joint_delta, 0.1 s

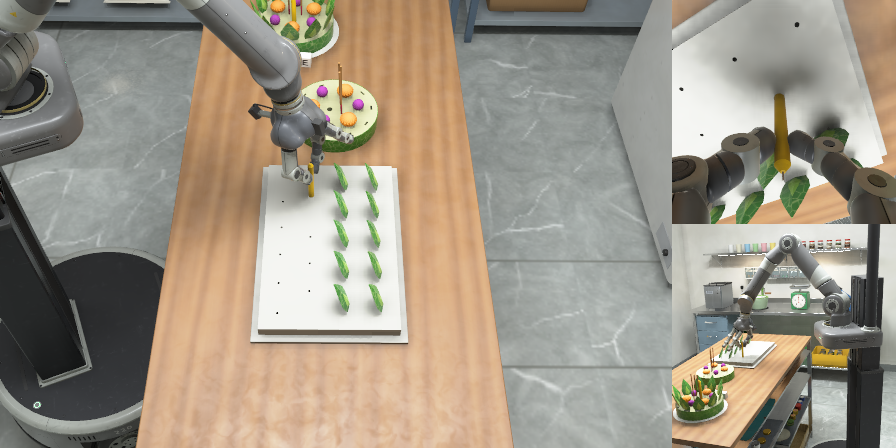R joints 35 34 9 110 -24 29 -57, 560 -274 112, 17 -13 -98, 80 59 6, 6, tips 0 -18 175, 30 112 167, 0 12 178, -30 107 171. Torso joints 868. Base. Camera 183 -1234 1293, 25 55 -80, 92 -40 1

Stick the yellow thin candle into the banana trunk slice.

R507483508497501524485494t500509497i500492505m500486494r500502498
